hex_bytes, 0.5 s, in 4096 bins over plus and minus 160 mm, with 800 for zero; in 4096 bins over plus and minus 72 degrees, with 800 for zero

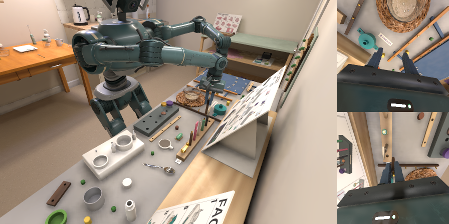R 219 462 732, -1 100 1, -94 -2 35, 10. L 307 442 970, 0 100 -1, 8 1 100, 54. Base. Camera 605, 2 59 81, 100 -4 0

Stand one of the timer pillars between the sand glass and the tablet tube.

823D6F6AB80A8018C4FF3800800800800800800828800800800
